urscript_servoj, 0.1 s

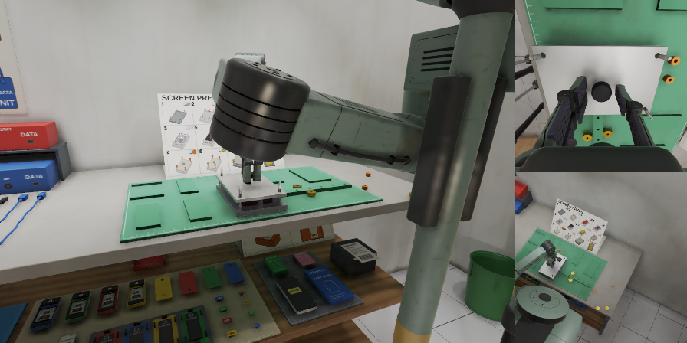R joints -103 100 73 122 73 97 67, 530 249 83, 3 0 -100, 100 2 3, 43. Torso joints 592. Base. Camera -124 464 284, 90 -33 -28, -34 -94 1
servoj([-1.7902, 1.7430, 1.2714, 2.1292, 1.2760, 1.6964, 1.1608])
rq_move(164)
set_torso([0.592])
set_base([0.000, 0.000, 0.0000])

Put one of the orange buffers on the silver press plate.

servoj([-1.7890, 1.7489, 1.2629, 2.1238, 1.2667, 1.7025, 1.1618])
set_base([0.000, 0.000, 0.0001])
